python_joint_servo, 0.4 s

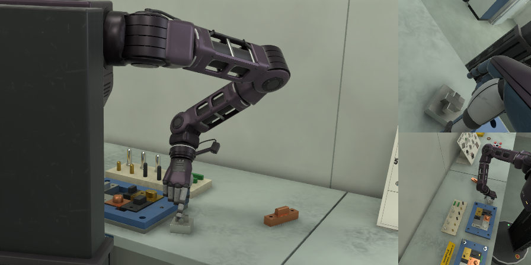R joints 75 54 -125 116 95 -69 -122, 236 -220 878, 0 0 -100, -100 2 0, 61, tips 13 -10 103, 13 89 104, 5 37 63, -8 34 56, -18 33 50. Torso joints 778. Base. Camera -949 -392 1371, 96 11 -25, 13 -99 3
arm.servo_j([1.308, 0.941, -2.176, 2.022, 1.653, -1.208, -2.124])
arm.gripper.move(0.061)
arm.move_thumb(0.013, -0.010, 0.103)
arm.move_index(0.013, 0.089, 0.104)
arm.move_middle(0.005, 0.037, 0.063)
arm.move_ring(-0.008, 0.034, 0.056)
arm.move_little(-0.018, 0.033, 0.050)
torso.move(0.778)
base.move(0.000, 0.000, 0.000)

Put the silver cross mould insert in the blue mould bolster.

arm.servo_j([1.264, 0.912, -2.176, 1.969, 1.640, -1.179, -2.141])
arm.gripper.move(0.030)
arm.move_thumb(0.012, 0.012, 0.105)
arm.move_index(0.013, 0.067, 0.105)
arm.move_middle(0.005, 0.036, 0.063)
